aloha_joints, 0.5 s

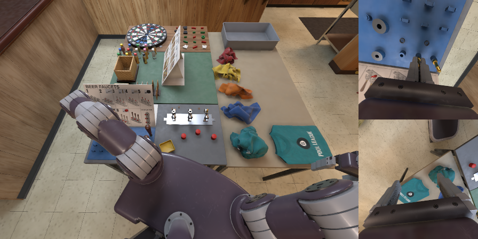R joints 43 20 4 114 0 42 -43, 322 -432 361, 0 0 -100, 0 100 0, 94. L joints 77 70 25 53 0 31 -53, 165 655 53, 0 1 -100, -41 91 1, 8. Torso joints 918. Base. Head 25 60. Camera 1 30 920, 45 21 -87, 42 -91 0
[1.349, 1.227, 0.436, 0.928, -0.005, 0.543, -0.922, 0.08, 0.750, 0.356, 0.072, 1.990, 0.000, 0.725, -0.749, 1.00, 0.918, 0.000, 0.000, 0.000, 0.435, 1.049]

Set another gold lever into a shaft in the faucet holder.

[1.345, 1.160, 0.453, 0.978, -0.005, 0.542, -0.918, 0.07, 0.751, 0.357, 0.072, 1.989, 0.000, 0.725, -0.751, 1.00, 0.918, 0.000, 0.000, 0.000, 0.435, 1.048]
